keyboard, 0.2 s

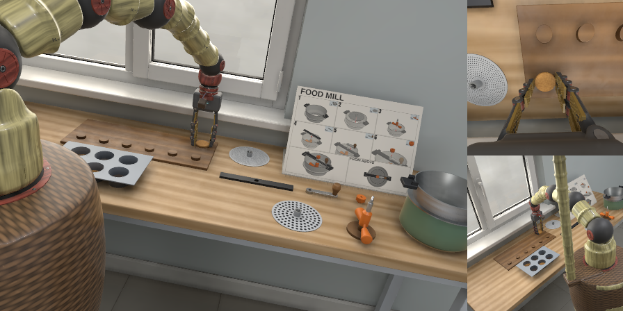R -26 634 1292, -1 100 0, -99 0 13, 48. Base. Camera 668, 6 47 88, 99 -13 0

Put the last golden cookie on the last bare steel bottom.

> a5 r18 s4 x2
